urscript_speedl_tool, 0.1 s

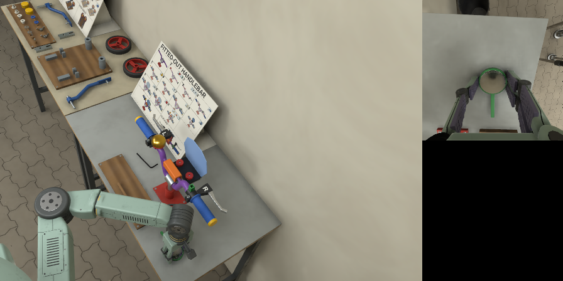R 50 1245 493, 0 100 0, -80 0 -60, 55. Base. Camera 1263, 11 78 62, 99 -14 0

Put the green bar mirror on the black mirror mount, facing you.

speedl(in_tool([0.000, 0.000, 0.000, 0.00, 0.00, 0.00]), a=5)
rq_move(223)
set_base([0.000, 0.000, 0.00])
